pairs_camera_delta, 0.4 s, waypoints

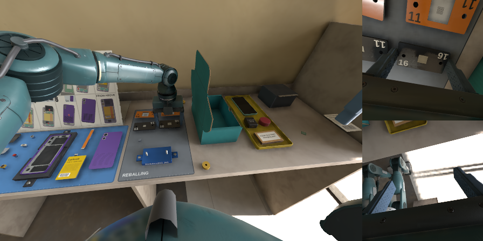R 388 -10 269, 0 74 67, 99 -7 7, 110. L -50 8 569, 0 74 67, 100 -5 6, 89. Base. Head -6 42. Camera 1210, 0 -74 -67

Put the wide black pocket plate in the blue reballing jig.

R: position x=+0 y=+0 z=+0 | L: position x=-12 y=+0 z=-58 rotation rx=+0.1 ry=-0.2 rz=-0.2 grip=-10 | base forward=+0 left=+0 turn_left=+0.0 | head pan=-0.1 tilt=+0.0
